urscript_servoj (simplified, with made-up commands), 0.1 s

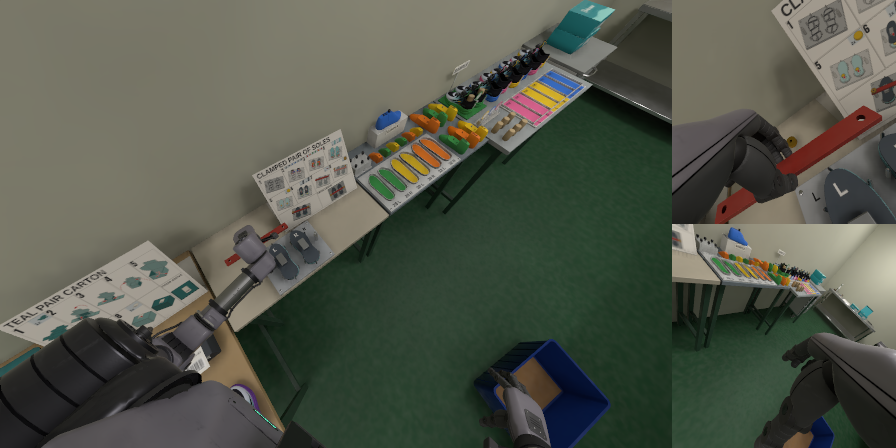R joints -51 58 134 2 -45 57, 296 -373 251, 0 0 -100, 100 0 0, 96, tips 15 -12 123, 26 105 124, 5 106 125, -16 106 122, -40 102 103. L joints -19 18 100 -20 -72 82, 322 467 126, 1 1 -100, -34 -94 -1, 21, tips 14 -28 124, 22 -64 125, 5 -64 125, -12 -43 55, -28 -40 51. Torso joints 657. Base. Head 32 64. Camera 213 33 949, 37 23 -90, 53 -85 0
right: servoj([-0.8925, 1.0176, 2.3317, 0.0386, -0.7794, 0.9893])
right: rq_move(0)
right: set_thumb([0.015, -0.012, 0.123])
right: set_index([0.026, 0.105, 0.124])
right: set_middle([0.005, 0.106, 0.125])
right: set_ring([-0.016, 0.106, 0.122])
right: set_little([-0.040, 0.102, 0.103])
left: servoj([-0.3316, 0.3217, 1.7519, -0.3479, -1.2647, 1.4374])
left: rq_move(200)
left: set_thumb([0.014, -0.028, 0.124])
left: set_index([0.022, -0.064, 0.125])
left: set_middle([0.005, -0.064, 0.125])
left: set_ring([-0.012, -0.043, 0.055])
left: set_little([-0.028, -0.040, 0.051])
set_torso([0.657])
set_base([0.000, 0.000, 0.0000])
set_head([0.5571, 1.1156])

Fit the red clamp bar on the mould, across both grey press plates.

right: servoj([-0.8887, 1.0127, 2.3318, 0.0438, -0.7804, 0.9814])
left: servoj([-0.2793, 0.1880, 1.7485, -0.4582, -1.2938, 1.3814])
left: rq_move(239)
left: set_thumb([0.017, -0.051, 0.117])
left: set_index([0.021, -0.051, 0.121])
left: set_middle([0.005, -0.056, 0.122])
set_base([0.000, 0.000, 0.0001])
